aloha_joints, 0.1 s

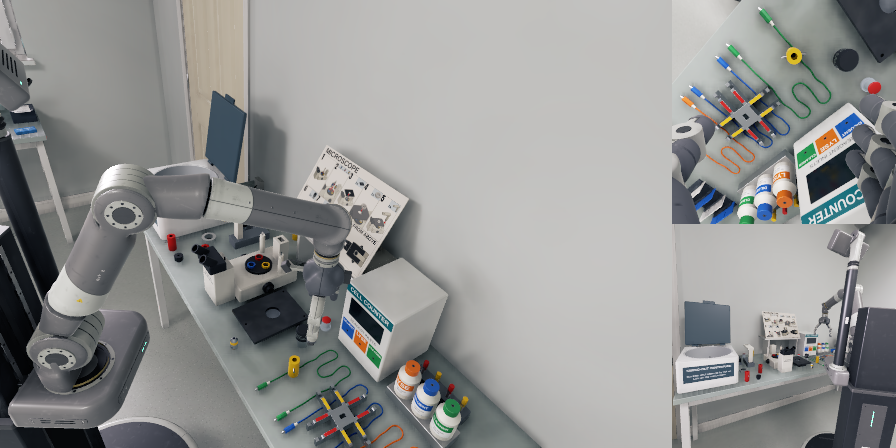R joints -7 21 5 86 -27 87 -92, 607 114 1078, -1 1 -100, 18 98 0, 132, tips 0 -78 177, 30 77 178, 0 77 178, -30 77 178. Torso joints 700. Base. Camera 534 -608 1844, 10 82 -56, 99 -4 12
[-0.130, 0.363, 0.094, 1.508, -0.471, 1.522, -1.607, 0.86, 0.000, -0.078, 0.177, 0.030, 0.077, 0.178, 0.000, 0.077, 0.178, -0.030, 0.077, 0.178, 0.700, 0.000, 0.000, 0.000]

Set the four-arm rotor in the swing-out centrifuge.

[-0.074, 0.466, 0.071, 1.479, -0.436, 1.419, -1.610, 0.88, 0.000, -0.080, 0.176, 0.030, 0.078, 0.178, 0.000, 0.078, 0.178, -0.030, 0.078, 0.178, 0.700, 0.000, 0.000, 0.000]
